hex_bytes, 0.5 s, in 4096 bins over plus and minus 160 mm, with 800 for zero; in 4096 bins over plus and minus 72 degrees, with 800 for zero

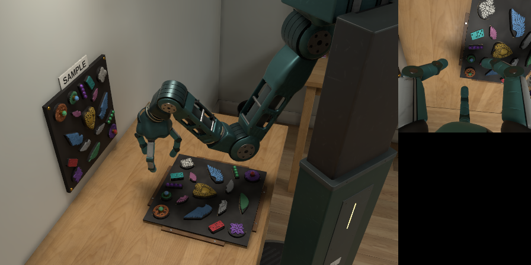R -122 754 870, 0 100 0, 78 0 -62, 76, tips 0 -46 152, 40 23 153, -40 23 152. Base. Camera 906, 0 61 79, 100 0 0

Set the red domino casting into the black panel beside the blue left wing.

done
